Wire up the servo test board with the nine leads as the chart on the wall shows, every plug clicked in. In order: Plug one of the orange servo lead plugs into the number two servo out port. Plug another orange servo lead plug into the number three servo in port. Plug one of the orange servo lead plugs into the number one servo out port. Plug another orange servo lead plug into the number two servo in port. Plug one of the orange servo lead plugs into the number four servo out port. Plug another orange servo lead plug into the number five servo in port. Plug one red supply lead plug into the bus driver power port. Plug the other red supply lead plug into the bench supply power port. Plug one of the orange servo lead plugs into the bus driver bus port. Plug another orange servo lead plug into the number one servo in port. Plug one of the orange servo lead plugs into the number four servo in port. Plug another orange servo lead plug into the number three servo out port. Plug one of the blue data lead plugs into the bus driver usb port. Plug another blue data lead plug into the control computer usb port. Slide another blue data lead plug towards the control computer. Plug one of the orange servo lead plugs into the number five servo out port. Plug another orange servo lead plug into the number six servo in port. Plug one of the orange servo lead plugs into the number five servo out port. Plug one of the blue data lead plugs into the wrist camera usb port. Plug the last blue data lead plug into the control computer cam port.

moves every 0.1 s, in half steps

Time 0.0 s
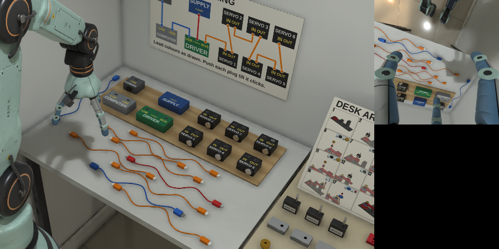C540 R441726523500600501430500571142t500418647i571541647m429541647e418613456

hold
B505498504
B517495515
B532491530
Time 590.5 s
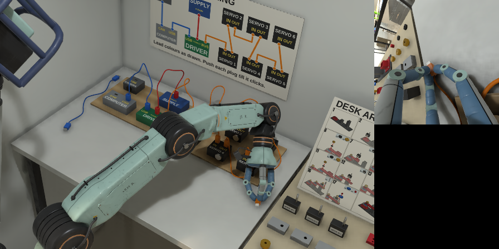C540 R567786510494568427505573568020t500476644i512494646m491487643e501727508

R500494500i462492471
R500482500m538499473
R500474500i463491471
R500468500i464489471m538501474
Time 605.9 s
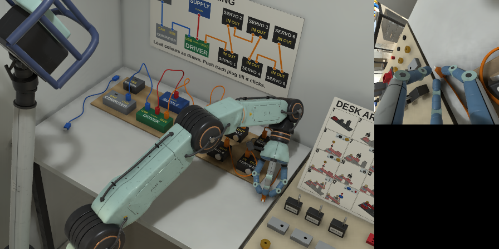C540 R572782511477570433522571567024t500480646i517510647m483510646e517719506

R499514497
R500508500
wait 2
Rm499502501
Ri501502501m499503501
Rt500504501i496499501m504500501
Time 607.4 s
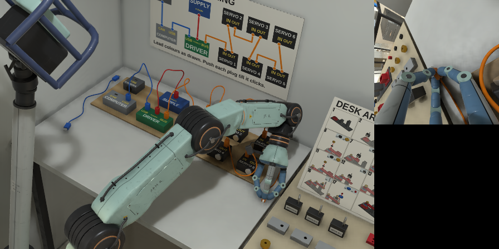C540 R572785511477570433523571567008t500488647i511504646m488504646e517720506

R500516500t500515492i480491489m519492489
R500518500t500516491i480491488m520492488
Rt500517491i479491487m521492488
Rt500519490i478491486m522492487
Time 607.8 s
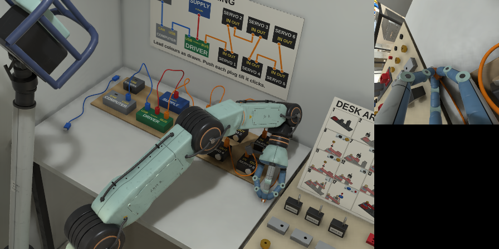C540 R572785511477570432523572566008t500487647i511502646m489502645e517721506

Ri477491485m523492486
Rt500520489i476490484m523491485
Rt500521488i475490483m524491484
Rt500522488i474490482m525490483
Rt500505496
Rt500488500i474489482
R499516497t500489499
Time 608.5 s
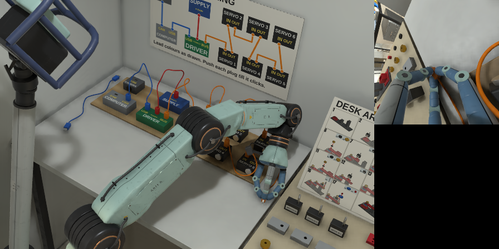C540 R572786511477570432522572566012t500481646i511497645m489497644e517721506

Rt500487499i474493483m525494484
Rt500494500i474498485m525498486
Rt500502500m525500486
hold
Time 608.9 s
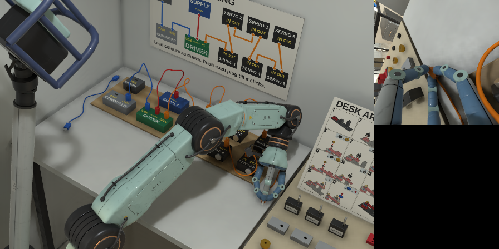C540 R572787511477570433522571567017t500475646i510495644m489495643e517720506

hold
Rt500509501
Rt500512501
Rt500511501
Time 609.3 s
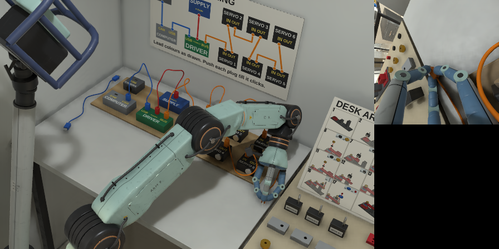C540 R571786511477570433523571567014t500478649i510496645m489496644e517720506

Rt500515498m525498485
Rt500518495i474496484
Rt500512495i490504497m509505498
Rt500521489i480497489m520497490
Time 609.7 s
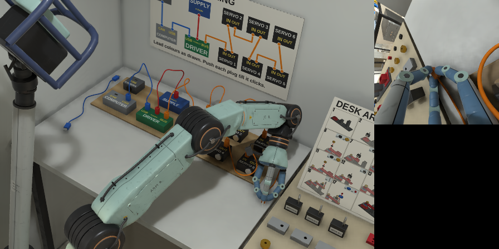C540 R571786511477570432522572566012t500481649i511499646m488499645e517720506

Rt500530482i469489476m531490477
Rt500532480i465486470m535487472
Ri465487470m534487472
Rt500529482i465487470m534488471
Rt500528483
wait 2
Rt500493499m535488471
Rt500488499i464487470
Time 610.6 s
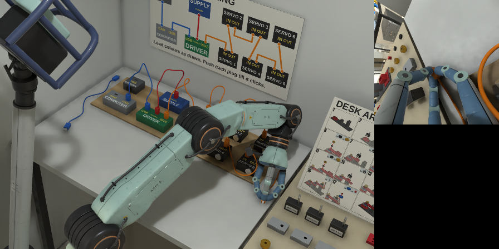C540 R571786511477570432522572566013t500479647i510495644m489496644e517720506

Rt500489498m535489472
Rt500491498i464494472m534494474
Rt500499500i465496474m535497475
Rt500504501i465497474
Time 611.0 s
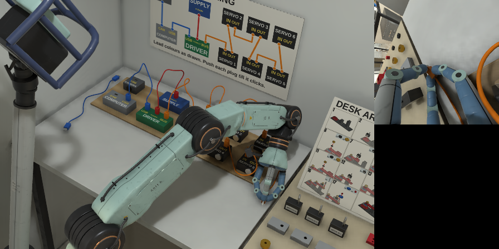C540 R571787511477570433522571567021t500471645i510492643m489492643e517720506

hold
hold
hold
hold
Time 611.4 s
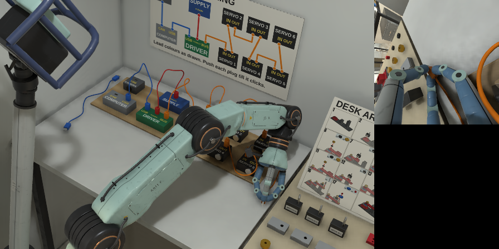C540 R572787511477570433522571567020t500473647i510492643m489492643e517720506

R500490500
R500478500
R500470500
R500468500
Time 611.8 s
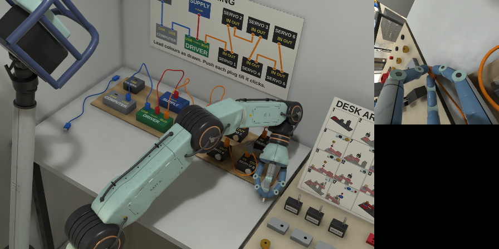C540 R572782511477571433522571567020t500473647i510492643m489492643e517719505

R502466501
R500466500
R500478500
hold
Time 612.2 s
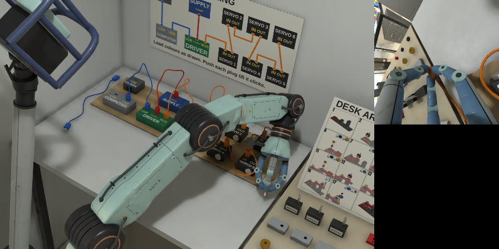C540 R571776511477571433522571567020t500473647i510492643m489492643e516717505

hold
hold
R500500500t500508500
Rt500514499
Rt500514499
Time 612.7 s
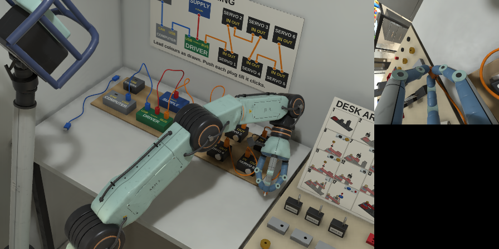C540 R572776511477570433522571567017t500476648i510493644m489493643e516717505

Rt500518496
Rt500518494i465494473m535494474
Rt500517491i465492472m535493473
hold
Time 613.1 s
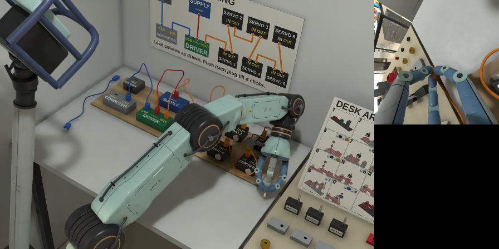C540 R572777511477570433522571567011t500482648i510496645m489496644e516717505

hold
hold
hold
hold
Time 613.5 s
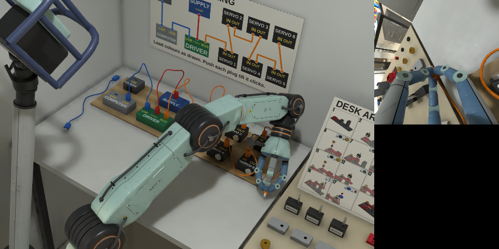C540 R572777511477570433522571567009t500485645i510496645m489496645e516717505

hold
hold
hold
R499486502511490497500
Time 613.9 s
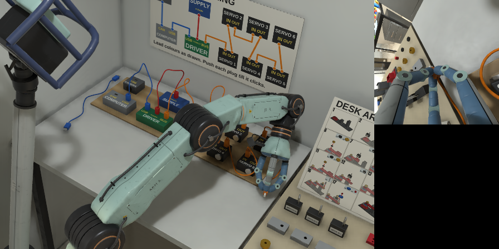C540 R572777511477570433522571567009t500484645i510496645m489497645e516717505

R498474503523478493500
R495468504530474493500
R496470507529474494500
R499472509528476496500
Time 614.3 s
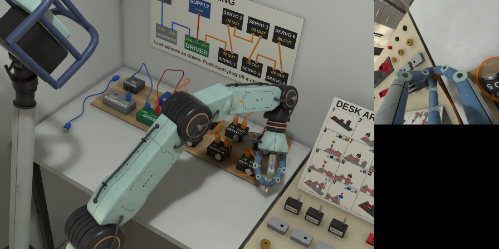C540 R571771512491583445512556582009t500484645i510496645m489497645e507703499

R497472512529476499500
R496474514529474499500
R498476515531474500500
R497478517529474502500
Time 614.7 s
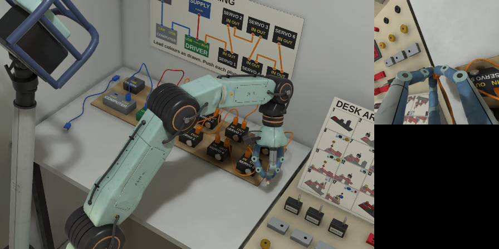C540 R571766516501593463495537593009t500484645i510496645m489497645e499693493

R497478517528476503500
R497480520529476506500
R499482521529474506500
R497486520528474508500
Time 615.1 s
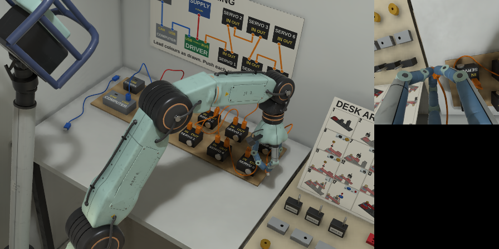C540 R571762520503599484476516596009t500484645i510496645m489497645e494688488

R496486521528474508500
R498488522527476509500
R497488524528476512500
R499490525527474514500
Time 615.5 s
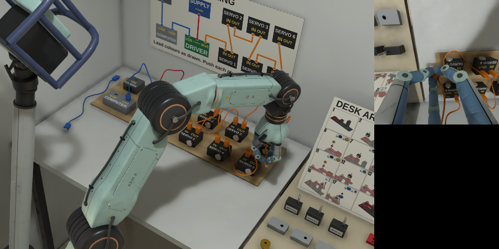C540 R570759526497600504458495591009t500484645i510496645m489497645e494687486

R499494525527474514500
R499498525526474516500
R499500525525476517500
R499504525524476519500
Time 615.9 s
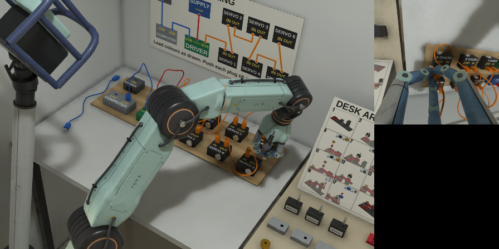C540 R569758532483596521443473578009t500484645i510496645m489497645e500691486

R498506527522474518500
R499512525522474518500
R501516522521476520500
R501522517520476521500
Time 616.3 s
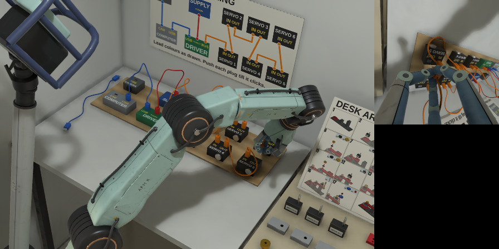C540 R568760538466589531435454560007t500489643i511495645m490496644e509698487

R501526514519476523500
R499530509511484516500
R499532506
R498518503
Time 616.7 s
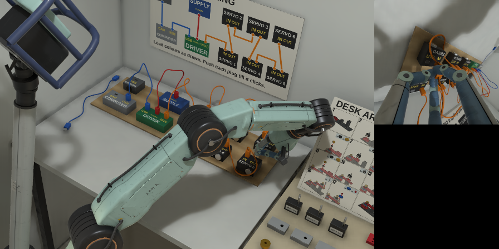C540 R568766540452581533434442548006t500490643i511493644m491499645e517706489

hold
R500502500t500489504
hold
R500500500
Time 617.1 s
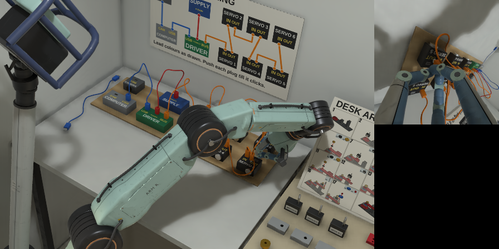C540 R568767540452581533434442548013t500485644i510486641m510500635e517706489

hold
hold
R503496495499504497500t500498502i489511496m492501503
R506494490497510493500i508523506m474512512
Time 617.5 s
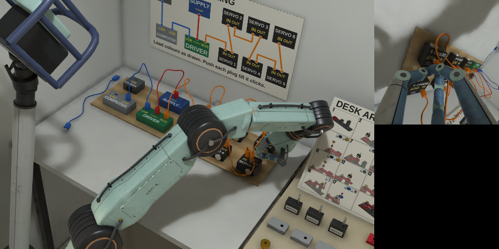C540 R568767540453582533434443549014t500483645i510486641m510500635e517706489

R507490485493518489500
R503488483489528487500m481508508
R498488480487532487500i504507502m491502502
R495492481487532487500
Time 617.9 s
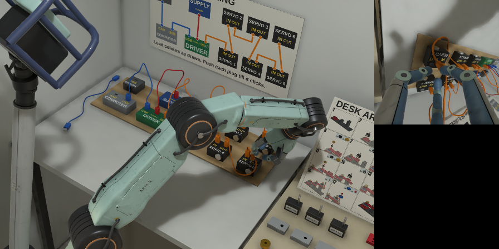C540 R569765536467588535440452564021t500481647i516508646m485510646e509697486

R492492486484532488500m498499500
R487492487483532490500
R486494492483532490500
R485496493483532490500
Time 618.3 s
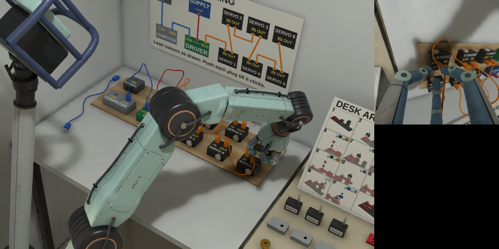C540 R567764533482594531455465582022t500481647i516509647m484509646e499689484

R486496496484532492500
R487496499487532494500
R487498502486532496500
R489500503486532496500
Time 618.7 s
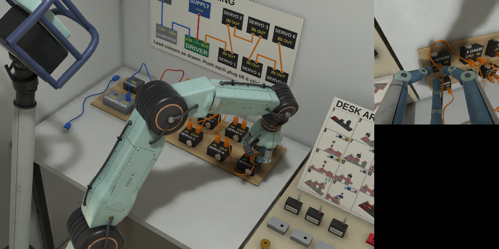C540 R565763533493597523475476594022t500481647i516509647m483509646e492685484

R491500504486532496500
R491498504485532498500
R492500505487532499500
R494500506488532500500
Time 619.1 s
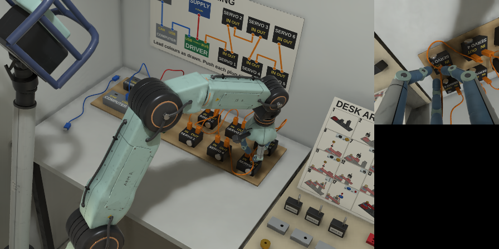C540 R563763533500599514498486599022t500481647i516509647m483509646e489684485

R496500507490532501500
R498502508492532502500
R499502509492532502500
R500502507492530502500
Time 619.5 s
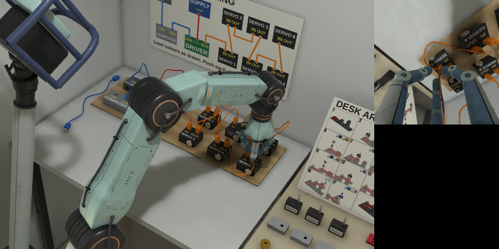C540 R562763535501600508523492597022t500481647i516509647m483509646e489685486

R501500503495518501500
hold
R500500500
hold
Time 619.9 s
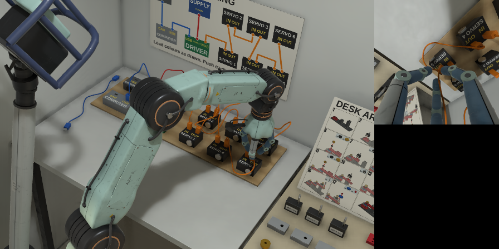C540 R563763535501600505531495595022t500481647i516509647m483509646e490686487

hold
hold
R501502505500502500500
R503504511500504500500
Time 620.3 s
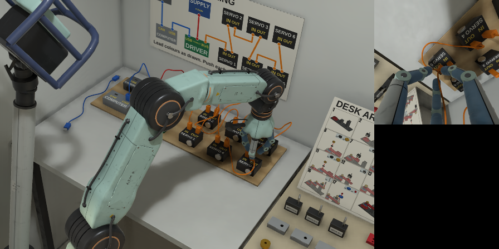C540 R563764536501600505531495595022t500481647i516509647m483509646e490686487

R504506512
R504504509
R503502507
hold
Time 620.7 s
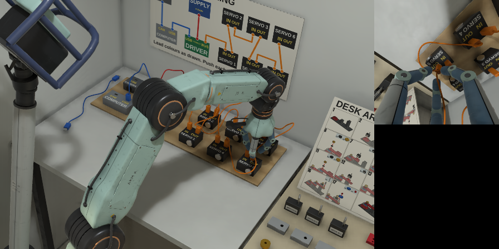C540 R563764538501600505532495595022t500481647i516509646m483509646e491687489

hold
Ri501501500
hold
hold
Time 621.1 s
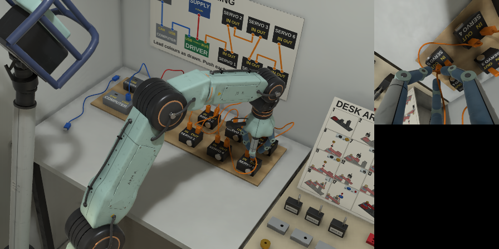C540 R563764538501600505532495595022t500481647i516509646m483509646e491687489

R504500505498508499500i501502501
R506500509498516499500
R505502508500516500500
R502502504500514500500
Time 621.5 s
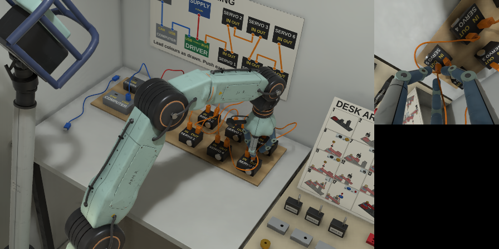C540 R564764539502600504541495591022t500481647i516509646m483509646e492688489

R501500503
Ri502501501
hold
hold
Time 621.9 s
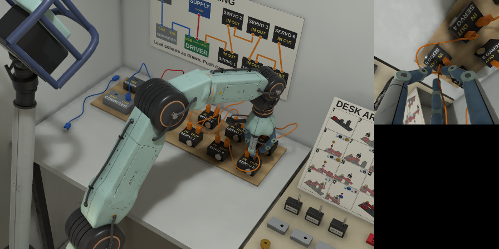C540 R565764539502600504543495590022t500481647i516509647m483509646e492688490

hold
hold
hold
R504500505500510500500t500502500i499500501m502499500
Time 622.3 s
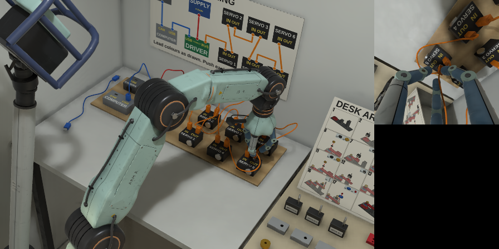C540 R565764539502600504544495590022t500481647i516509647m483509646e492688490

R508500510500520500500t500505500i496498500m504498500
R510502511500520500500t500505500i495498500
R507500507500516500500t500505500i495497500m504498500
Rt500505500i495498500m504498500
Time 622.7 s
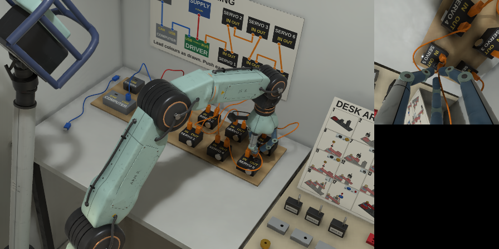C540 R566764541502600504556495583011t500487647i512506647m487507647e494689491

Rt500505500i495498500m504498500
Rt500505500i495497500m505497500
Rt500505500i495497500m505497500
Rt500505500i494497500m505497500
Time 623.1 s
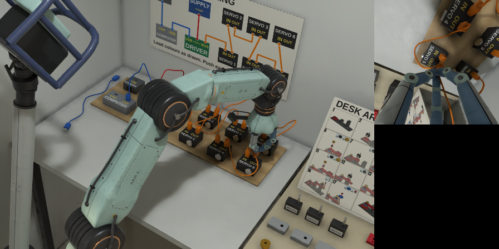C540 R566764541502600504556495583002t500493647i508504648m491505648e494689491

Rt500505500i493497499m506497500
Rt500506499i492496498m507496499
Rt500507499m508496498
Rt500506497i491496495m507496496
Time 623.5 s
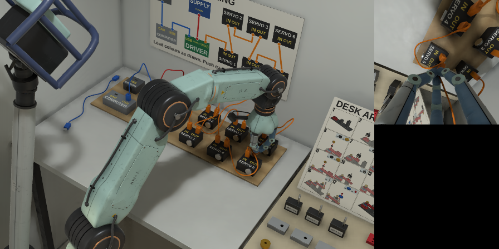C540 R566764541502600504556495583000t500494649i508504650m492505650e494689491

Rt500511494i485492491m513492492
Rt500515491i479488486m519489487
Rt500518490i476486484m522487485
hold
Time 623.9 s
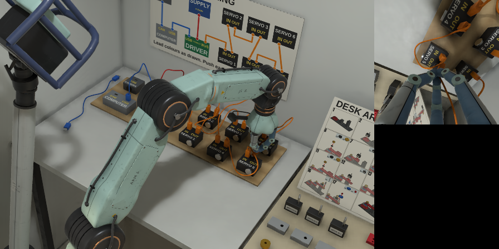C540 R566764541502600504556495583000t500495648i506504649m494504648e494689491

hold
hold
R503500499500486496500
R503498499499474490500
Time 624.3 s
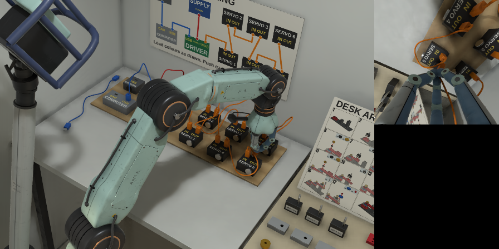C540 R567764541504600504550494587000t500496648i506504649m494504648e494689491

R501496498497468489500
R502496501499468490500
R503498499499468490500
R503498499497468489500
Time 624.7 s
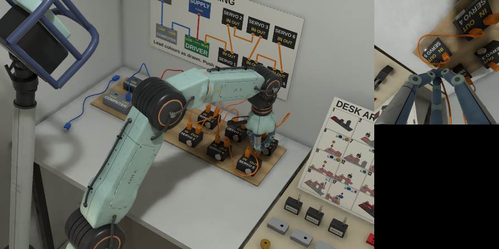C540 R567764541511599505527493596000t500496648i506504649m494504648e491687490

R501498498497466489500
R501498498499468490500
R501498498499468490500
R503498499497468489500
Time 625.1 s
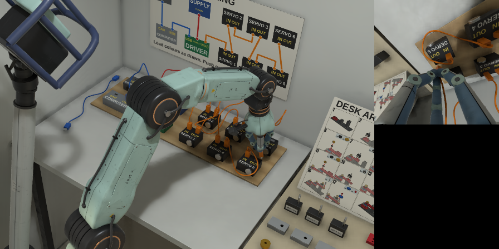C540 R568763540518598507502493600000t500496648i506504649m494504648e488685488

R500498500496468491500
R500498500496468491500
R501498498499468490500
R501498498499468490500
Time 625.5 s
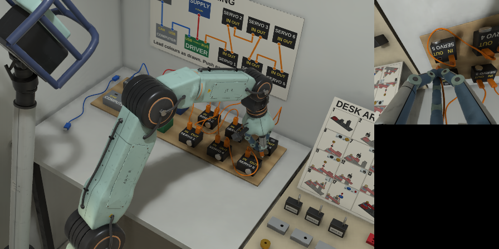C540 R568763540523597510477496597000t500496648i506504649m494504648e485684486

R503498499499468490500
R503500499497468489500
R501500498497468489500
R501498498499468490500
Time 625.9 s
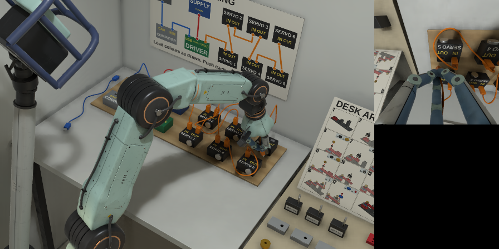C540 R569763540528595514454500589000t500496648i505504649m494504648e483682485

R501500498499468490500
R500500500497468489500
R498500499497468489500
R498500499499468490500
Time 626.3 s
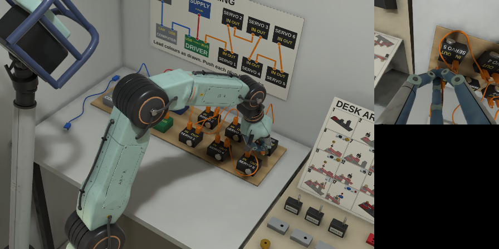C540 R569763540531593519434506575000t500496648i505504649m494504648e481681483

R498502499499468490500
R500502500498470492500
R500500500499482495500
hold
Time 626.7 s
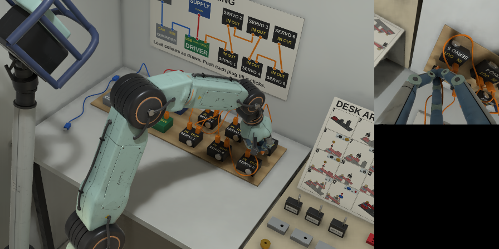C540 R569763540532592524423511563000t500496648i505504649m494504648e479680481

hold
hold
R500498500491494506500
R502496501483490513500
